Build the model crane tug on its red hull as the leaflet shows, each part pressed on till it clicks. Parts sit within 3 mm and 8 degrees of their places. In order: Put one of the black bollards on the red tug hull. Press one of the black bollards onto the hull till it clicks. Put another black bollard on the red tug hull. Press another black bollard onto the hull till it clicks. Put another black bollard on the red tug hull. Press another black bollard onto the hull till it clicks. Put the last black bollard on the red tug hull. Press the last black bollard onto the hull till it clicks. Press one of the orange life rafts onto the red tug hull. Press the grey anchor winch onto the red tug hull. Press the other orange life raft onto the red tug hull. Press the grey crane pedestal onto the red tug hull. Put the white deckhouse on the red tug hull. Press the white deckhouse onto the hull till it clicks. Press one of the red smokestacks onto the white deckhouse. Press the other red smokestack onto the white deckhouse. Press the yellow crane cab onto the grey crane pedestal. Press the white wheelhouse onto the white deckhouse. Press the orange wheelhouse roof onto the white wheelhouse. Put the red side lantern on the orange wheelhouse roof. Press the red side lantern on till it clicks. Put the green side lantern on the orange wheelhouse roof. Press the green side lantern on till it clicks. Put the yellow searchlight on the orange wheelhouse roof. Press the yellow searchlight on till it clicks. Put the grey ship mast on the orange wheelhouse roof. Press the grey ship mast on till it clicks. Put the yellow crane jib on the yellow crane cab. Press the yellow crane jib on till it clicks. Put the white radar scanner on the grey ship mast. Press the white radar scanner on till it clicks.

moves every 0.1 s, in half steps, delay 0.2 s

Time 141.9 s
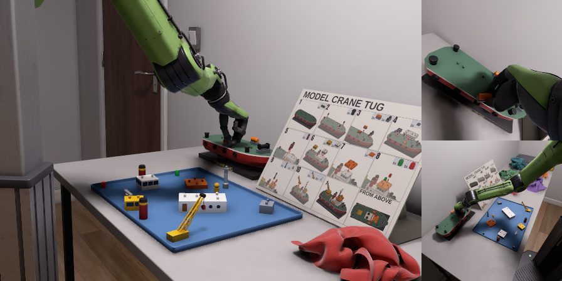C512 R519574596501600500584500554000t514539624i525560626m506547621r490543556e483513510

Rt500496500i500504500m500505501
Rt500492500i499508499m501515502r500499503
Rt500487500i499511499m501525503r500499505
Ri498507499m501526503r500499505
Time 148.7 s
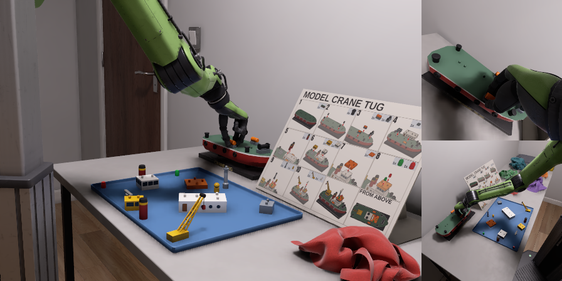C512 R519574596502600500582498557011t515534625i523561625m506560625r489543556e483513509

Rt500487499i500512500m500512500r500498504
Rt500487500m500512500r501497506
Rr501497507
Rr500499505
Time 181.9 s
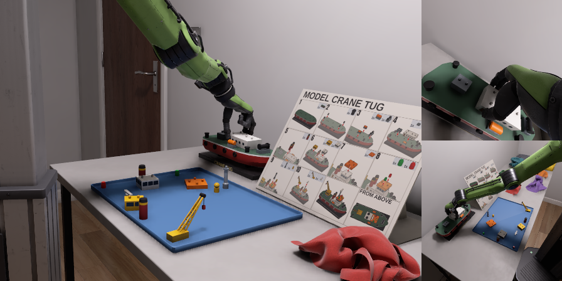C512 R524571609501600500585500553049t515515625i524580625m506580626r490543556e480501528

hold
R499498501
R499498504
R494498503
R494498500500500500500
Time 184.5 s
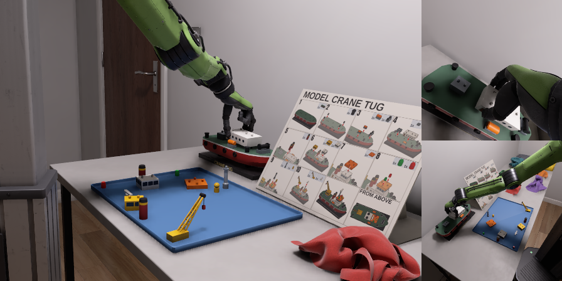C512 R524568609502600500584498554049t515515625i524579625m506579626r490543556e481502526

R501506501499502501500
R500512500500502503500
R500512500
R500510500
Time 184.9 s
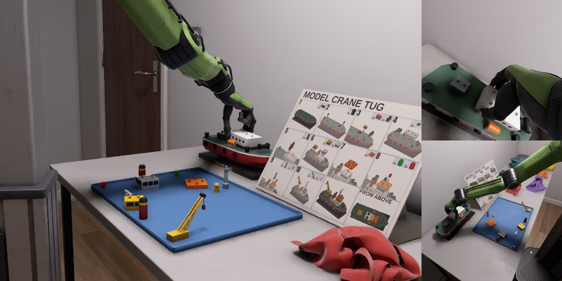C512 R524569609501600499585499553049t515515625i524579625m506579626r490543556e481501527

hold
hold
hold
R499500499t501523496i499488499m500488497
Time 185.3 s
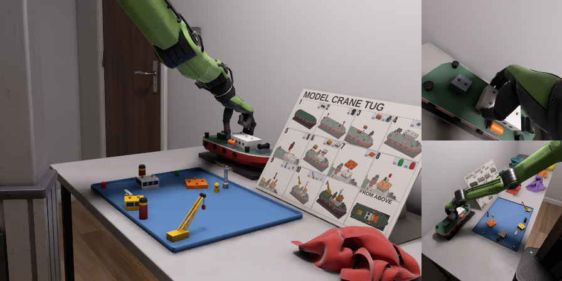C512 R524571609500600500585500553049t515515625i524579625m506579626r490543556e480501528

R499500499500500500500t500499500i500499500m500499500
Rt500499500i500502500m500501500
Rt500498500i500503500m500503500
Rt500497500i500504500m500504500
Rt500491499i500507500m500507500r500499502
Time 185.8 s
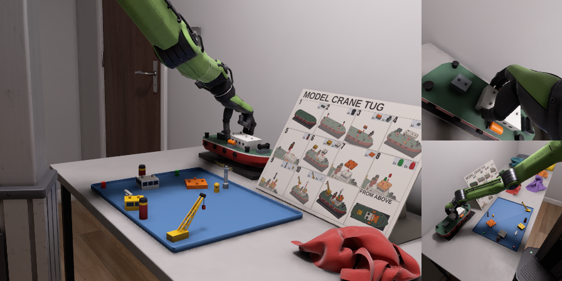C512 R524571609500600500585500553054t515512625i524581625m506581626r490543556e480501528

Rt500494500i500505500m500505500r500499505
Rt500498500i500501500m500500499r500499505
R500486500500504500500t500502500i500497500r500499506
R503460497500512500500r500499505
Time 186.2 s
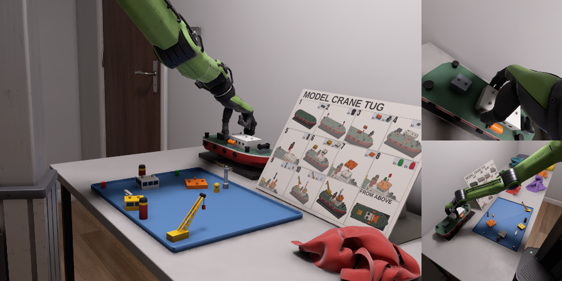C512 R524571609500600500585500553066t515506624i524587625m506587626r490542558e480501528

R520454494499516499500t500502500r500499504
R545474492499514499500r500499502
R566494490500514500500
R572502487500514500500
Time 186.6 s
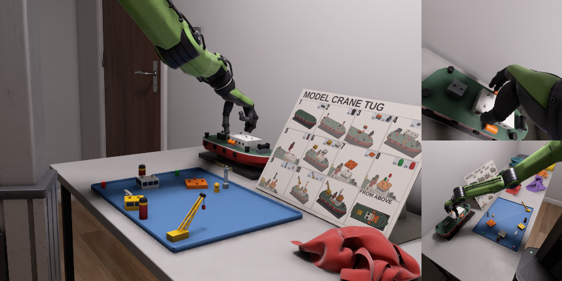C512 R527564608501600499589499546062t515508624i524585625m506585625r490541565e483499528

R555504487
R527510493501498499500
R503516497501494499500
R496518496500496500500
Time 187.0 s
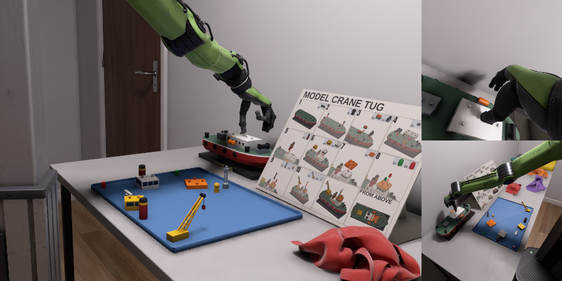C512 R539565606501600499592500539061t515508624i524585625m506585625r490540566e485493533

R497516494
R497518492500500500500
R496524490
R496530487
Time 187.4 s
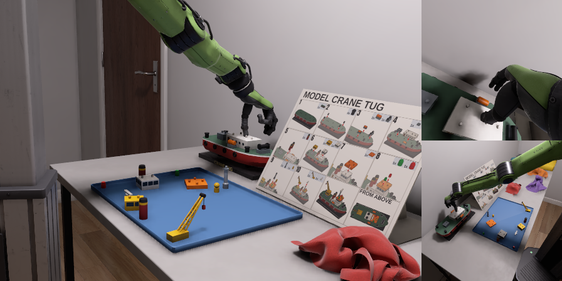C512 R539567606501600500591499542061t515508624i524585625m506585625r490540566e484492535

R496534484t501500500
R499532484499500499500
R500520489t503498501
R506498494496502496500
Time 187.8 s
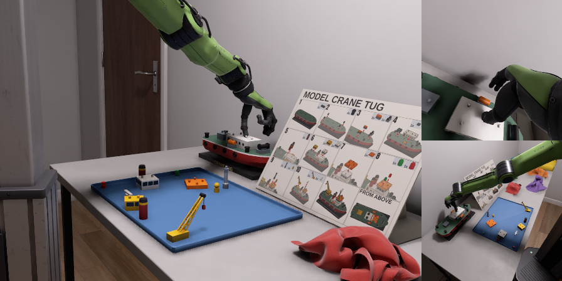C512 R539568606499600501591500542059t513510624i524585625m506585625r490540566e483490537

R507488499497504494500t504496502
R506486497t505496501
Rt500499500
R501494493t499501499
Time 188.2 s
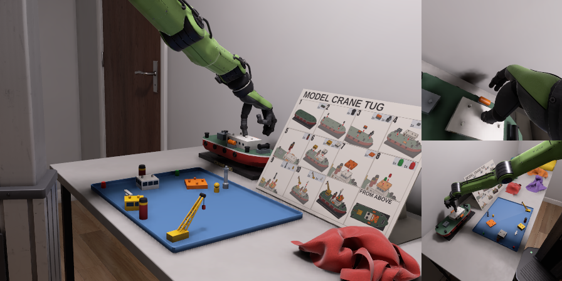C512 R539567607499600499591501541061t515509625i524585625m506585625r490540566e484492535

hold
hold
hold
hold
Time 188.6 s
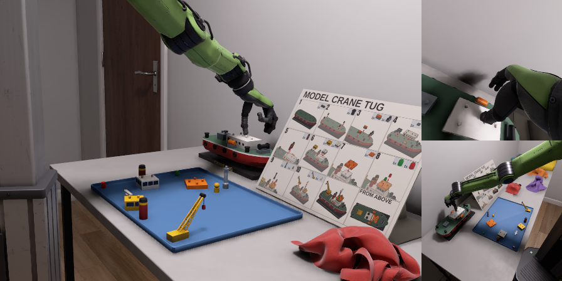C512 R539566606501600500591499541061t516509624i524585625m506585625r490540566e484493533

R486482497496500499500t500505500i500496500m500496500
R470468499494498497500t500513500i500488500m500488500
R450470504497488494500i500488500
R432482508499478493500t500511500i500488500m500488500
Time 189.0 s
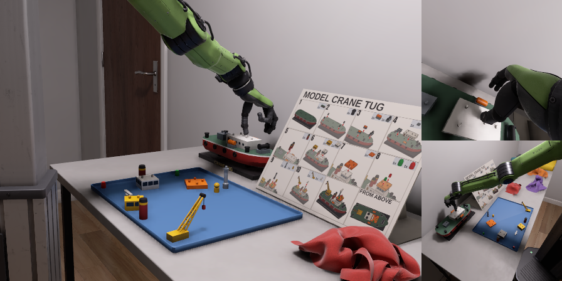C512 R539565606501600498591499541059t515510624i524584625m506584625r490540566e485494532

R414492507501470493500t500509500i500495500m500490500
R405498501503464494500i500495500m500495500
R400504490503462494500t499502500i500496500m500496500
R395506483501462496500t500498500i500499500m501500500
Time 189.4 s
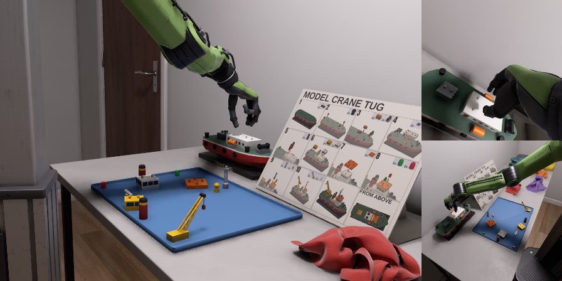C512 R526560607507600498585495553031t516524624i524570625m506569625r490540566e485502522

R393508471501464499500t500508498i499495499m500494499r500500499
R395510463501464499500t500502500i500499500m500499500r500500501
R397512453500466500500t501509498i499495499m500496499r500500499
R400512447501468501500t500498501i500501501m500502501r500500501
